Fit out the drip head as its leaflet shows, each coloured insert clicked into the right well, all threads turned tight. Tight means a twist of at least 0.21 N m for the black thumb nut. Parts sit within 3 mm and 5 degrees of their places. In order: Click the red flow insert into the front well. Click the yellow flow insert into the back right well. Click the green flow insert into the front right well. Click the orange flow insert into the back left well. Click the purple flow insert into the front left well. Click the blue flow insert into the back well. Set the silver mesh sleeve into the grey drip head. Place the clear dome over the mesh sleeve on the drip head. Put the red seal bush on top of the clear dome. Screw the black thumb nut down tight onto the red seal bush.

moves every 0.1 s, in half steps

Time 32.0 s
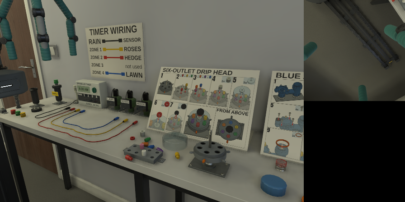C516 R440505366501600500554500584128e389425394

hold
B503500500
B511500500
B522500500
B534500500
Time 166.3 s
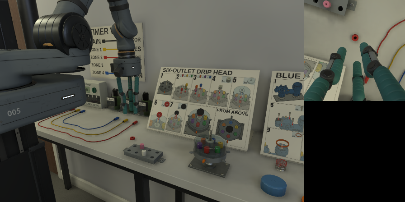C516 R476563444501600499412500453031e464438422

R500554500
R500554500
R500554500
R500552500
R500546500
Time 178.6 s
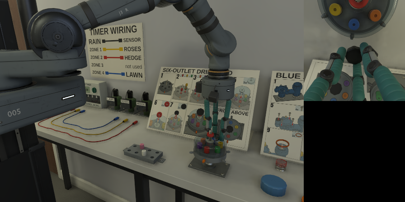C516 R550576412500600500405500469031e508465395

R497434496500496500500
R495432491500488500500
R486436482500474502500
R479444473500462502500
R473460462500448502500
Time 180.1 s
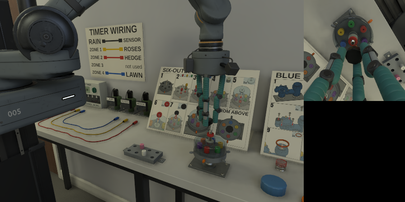C516 R538556396500600500454500411031e495446380

R510508485
R510512485
R508512489500500498500
R505510495
R500508498
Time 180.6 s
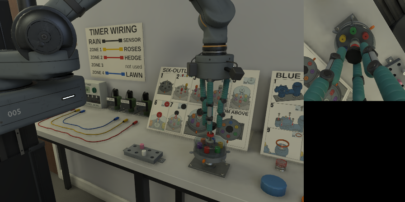C516 R540559393501600500454500411031e497448379

R500510500
R500512500
R500510500
hold
hold
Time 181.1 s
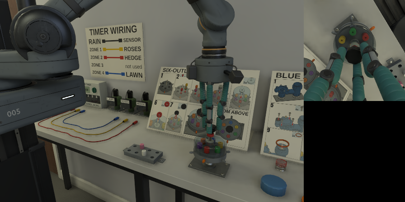C516 R540560392501600500454500411031e498448379

R500504502500548500500
R500502502500598500500
R500502502500618500500
R502502502500620500500
R502502502500620500500
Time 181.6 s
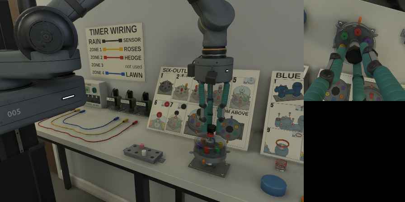C516 R540561392500600500408500460031e498448380

R502502502500618500500
R502502502500618500500
R502502502500618500500
R502502502500618500500
R502502502498618500500
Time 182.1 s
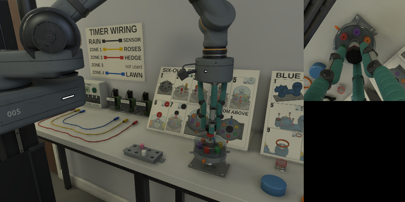C516 R540561392500600500432500573031e499447381

R502502502498616500500e502494514
R502502502500618500500
R502502502500620500500
R502502502500616500500
R502502502500618498500
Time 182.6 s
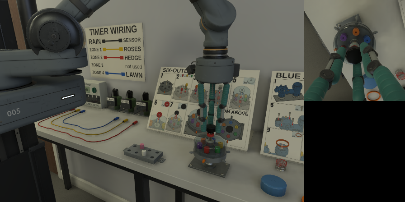C516 R540561392499600500536500593031e499446384

R502502502498618498500
R502502502500618500500
R502502502500616500500
R502502502500618500500
R502502502500618500500
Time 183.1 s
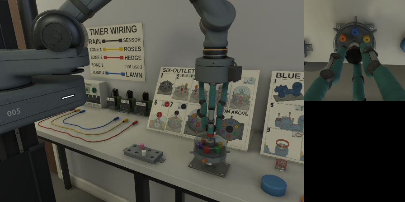C516 R540561392500600501600500510031e499446386

R502502502498618500500
R502502502498618500500
R502502502500616500500
R502502502500610500500
R502502502500570500500
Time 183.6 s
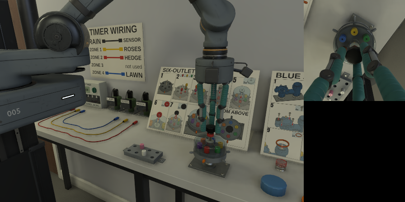C516 R540561392500600501555501416031e499446388

hold
hold
hold
R502502502500500500509
R502502502500494500500
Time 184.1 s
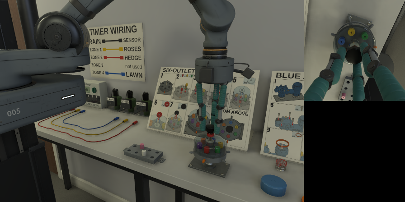C516 R540561392500600501545501411033e499446388

R500502502500452500500
R500500500500406500500
R500500498500384500500
R500500500500380500500
R500500500502380500500
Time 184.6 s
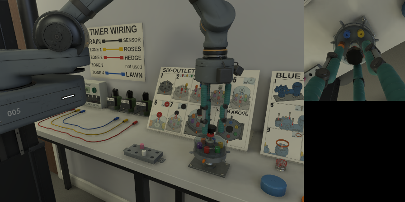C516 R540561393500600500596500471040e499446387

R500500500502380500500
R500500498502382500500
R500500500502382500500
R500500500500382500500
R498500500500380500500
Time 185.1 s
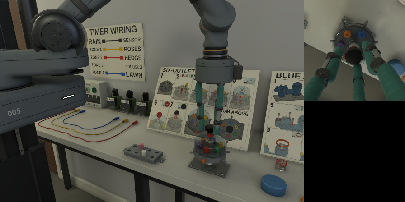C516 R540561393500600500567500574040e499446385

R498500500502382500500
R500500500502382502500
R500500500500380502500
R502500500500380500500
R502500500502382500500
